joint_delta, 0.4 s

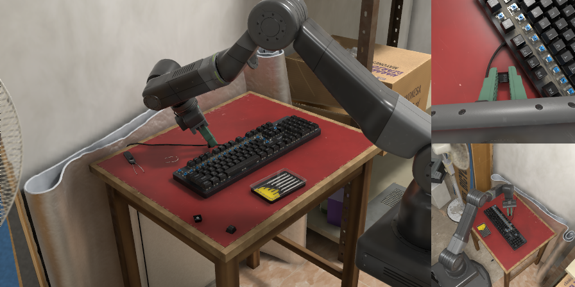R joints -21 61 55 -16 88 -33, 644 92 34, -25 -40 -88, -85 53 0, 16. Torso joints 323. Base. Camera -246 918 710, 63 -60 -49, -71 -71 -5

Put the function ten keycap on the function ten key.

R545498433597610692497 B500500500
